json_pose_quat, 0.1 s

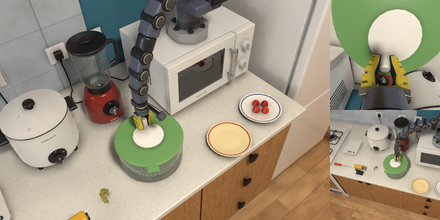R 369 201 159, 1 0 -100, 100 10 1, 16. Camera 697 859 992, -37 -58 -73, -80 59 -6
{"arm": {"position": [0.369, 0.201, 0.159], "rotation": [0.002, 0.671, 0.741, 0.002], "gripper": 0.016}}

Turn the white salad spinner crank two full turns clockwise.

{"arm": {"position": [0.352, 0.208, 0.156], "rotation": [0.003, 0.826, 0.564, 0.001], "gripper": 0.008}}
